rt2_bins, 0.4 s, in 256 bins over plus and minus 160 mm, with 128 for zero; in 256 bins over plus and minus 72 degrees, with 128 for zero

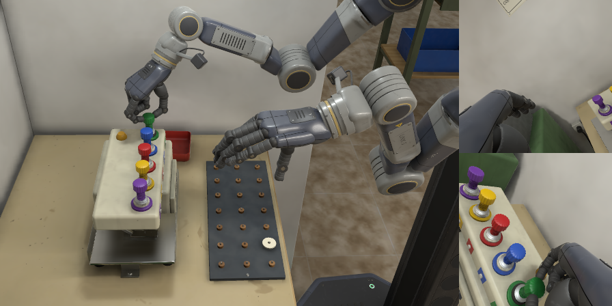R 636 -168 987, 0 -1 -100, 89 46 0, 11, tips 18 28 106, 18 64 107, 6 43 66, -10 40 59, -21 40 53. L 467 191 1138, 47 0 -88, -88 -1 -47, 96, tips 15 12 123, 21 -106 124, 4 -106 125, -13 -107 122, -28 -104 102. Base. Camera 610 818 1661, -13 -78 -62, -99 14 4

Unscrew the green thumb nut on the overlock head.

0 128 128 128 128 127 155 220 128 122 130 127 134 130 128 128 129 128 128 128 128 127 129 128 128 128 128 128 128 0 128 128 128 128 128 128 128 128 128 128 128 128 128 128 128 128 128 128
